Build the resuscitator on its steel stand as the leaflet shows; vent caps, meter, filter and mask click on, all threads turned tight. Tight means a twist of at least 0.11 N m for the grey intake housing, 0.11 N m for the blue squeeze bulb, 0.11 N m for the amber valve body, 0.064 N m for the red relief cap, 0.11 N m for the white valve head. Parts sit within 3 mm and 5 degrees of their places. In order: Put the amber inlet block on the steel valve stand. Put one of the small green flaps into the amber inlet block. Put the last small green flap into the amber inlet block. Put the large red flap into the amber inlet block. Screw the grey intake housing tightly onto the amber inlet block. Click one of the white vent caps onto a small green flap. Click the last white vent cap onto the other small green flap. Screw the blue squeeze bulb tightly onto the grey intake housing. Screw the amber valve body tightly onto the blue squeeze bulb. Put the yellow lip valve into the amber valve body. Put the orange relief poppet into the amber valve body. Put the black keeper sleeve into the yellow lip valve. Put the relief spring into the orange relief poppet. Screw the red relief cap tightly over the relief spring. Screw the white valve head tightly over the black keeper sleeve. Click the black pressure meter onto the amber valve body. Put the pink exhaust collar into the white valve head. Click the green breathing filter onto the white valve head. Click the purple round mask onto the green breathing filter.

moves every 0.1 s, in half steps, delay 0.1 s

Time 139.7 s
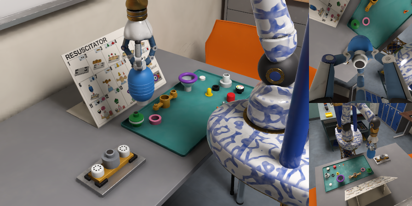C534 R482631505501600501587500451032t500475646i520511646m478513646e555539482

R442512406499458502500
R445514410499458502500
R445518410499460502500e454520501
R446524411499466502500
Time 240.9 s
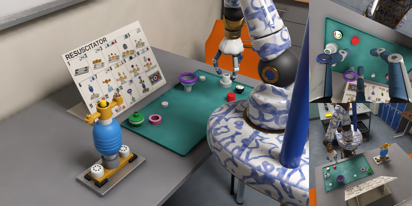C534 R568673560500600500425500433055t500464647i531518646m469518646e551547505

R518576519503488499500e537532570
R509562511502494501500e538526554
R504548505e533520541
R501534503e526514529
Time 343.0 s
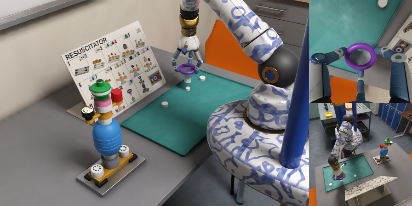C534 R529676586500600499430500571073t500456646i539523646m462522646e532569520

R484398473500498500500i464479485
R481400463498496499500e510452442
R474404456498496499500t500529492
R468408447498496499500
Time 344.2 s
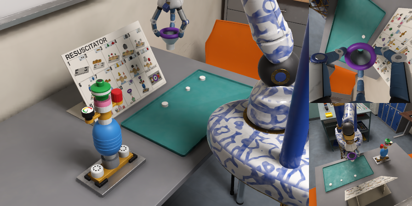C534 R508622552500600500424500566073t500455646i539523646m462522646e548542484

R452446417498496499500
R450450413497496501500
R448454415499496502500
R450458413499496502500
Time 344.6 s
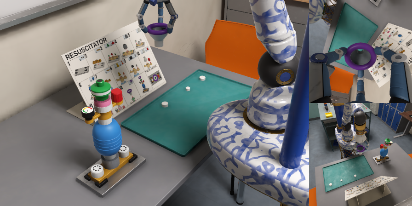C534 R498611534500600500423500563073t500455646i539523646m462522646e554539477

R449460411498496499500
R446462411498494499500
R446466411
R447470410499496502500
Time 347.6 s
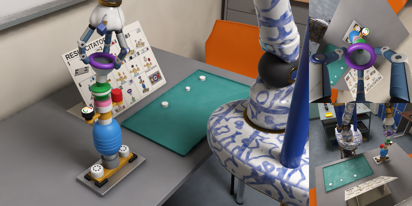C534 R461606468481598499418484555073t500455646i539523646m462522646e555539462

R483500501501500481500
R479504498501500474500
R484506499501500477500e432536479
R491508499502500482500
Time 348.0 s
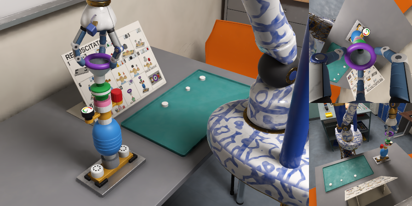C534 R458606467493600499417494555073t500455646i539523646m462522646e544543459

R498510499
R499512502499500497500
hold
R500502500
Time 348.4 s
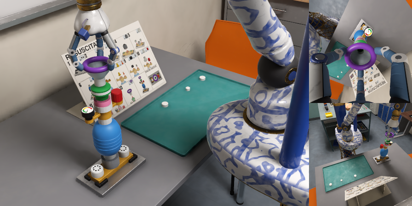C534 R457608467501600500417501555073t500455646i539523646m462522646e538547457

hold
hold
R500506500
R500510500
R500516500
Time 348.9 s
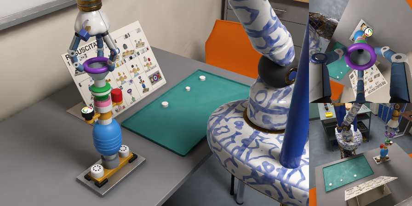C534 R457609467501600500417501555073t500455646i539523646m462522646e538547457

R499522502
R499526502
R498530499
hold
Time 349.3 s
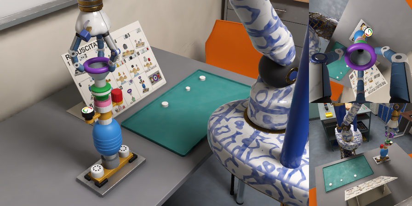C534 R457609467500600499417500555073t500455646i539523646m463522646e538547457

hold
Rt500530491i463478484m537478484
hold
R497526501
R497516501t500531491i462478484
R497508501t500532490i461478483m538477482
R497500501
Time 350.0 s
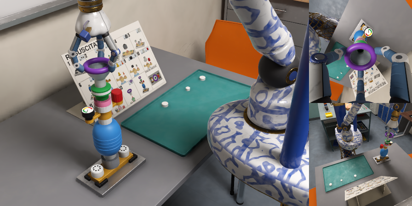C534 R457609467500600499417501555073t500455646i539522645m463522646e538547457

R500492500
R500490500
R500488500
hold
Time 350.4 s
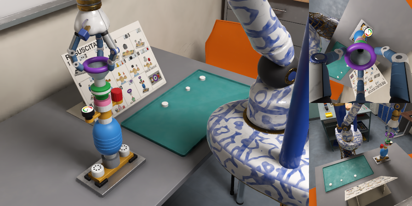C534 R457608467501600500417501555073t500455646i539522646m463522646e538547457

hold
hold
R502502501
R502506501
R501508498
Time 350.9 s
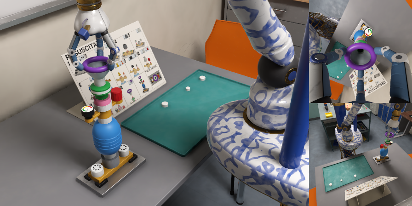C534 R457608467501600500417501555073t500455646i539522646m463522646e537547457

R501506498
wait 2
Rt500525494i469482489m531482489
Rt500509499i489494498m511493498
Rt500499500i500500501m500500501
Rt500499500i501500500m499500500
Rt500499500i501501500m499501500
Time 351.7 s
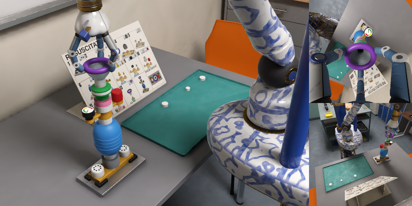C534 R457609467501600500417501555075t500454646i540523646m462523646e538547457

Rt500498500i501501500m499501500
R500504500t500495500i504503500m495503500
R500502500t500488500i509505500m489506500
Rt500488500i511506500m487507500
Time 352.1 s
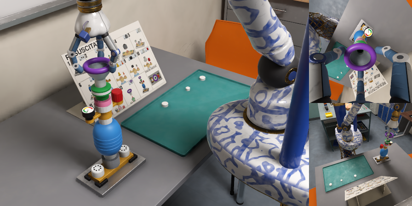C534 R457610467501600500417501555081t500451646i542524646m459524646e538547457

Rm491505500
hold
hold
hold
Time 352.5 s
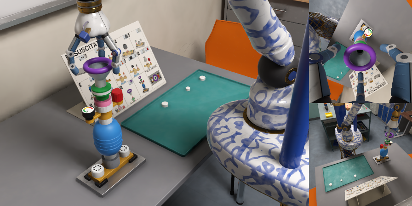C534 R457610467501600500417501555106t500439646i553530646m447531646e538547457

Rt500500501
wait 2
R500498500
R500492500
R500484500
R500472500
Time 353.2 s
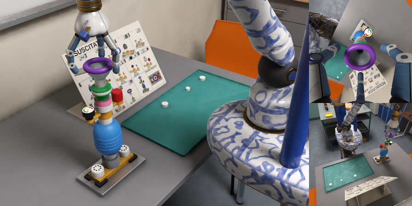C534 R457609467501600500417501555106t500439647i553530646m447531646e538547457

R502458501
R509446501
R519442501
R539444499
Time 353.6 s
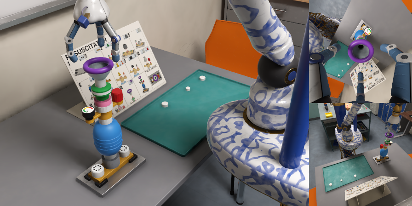C534 R458599467501600500417501555106t500439647i553530646m447531646e538547458

R559448498
R580458498
R592470496
R593482497
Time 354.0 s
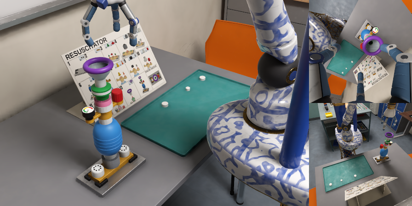C534 R472589467500600500417500555106t500439647i553530646m447531646e550541461

R588490498
R572500497
R554508498
R534516499
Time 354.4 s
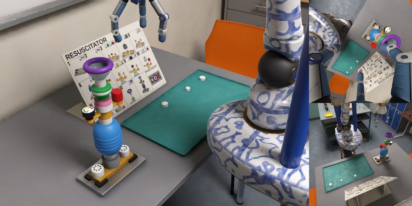C534 R489588466500600500417500555106t500439647i553530646m447531646e568535469

R517518499
R507516500
R501512498
R500504500
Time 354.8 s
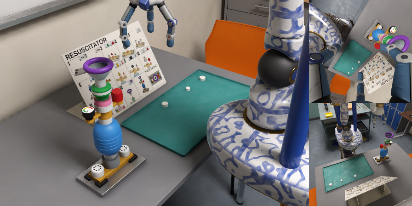C534 R492591466501600500417501555106t500439647i553530646m447531646e573534472

hold
hold
R500500500
hold
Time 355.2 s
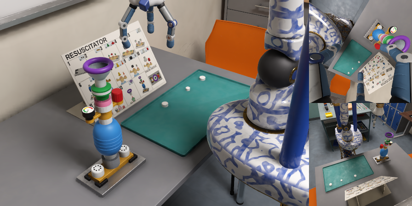C534 R492592466501600500417501555106t500439647i553530646m447531646e573534472

hold
hold
hold
hold
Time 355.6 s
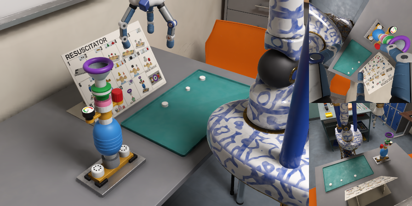C534 R492592466501600500417501555106t500439647i553530646m447531646e573534472

done
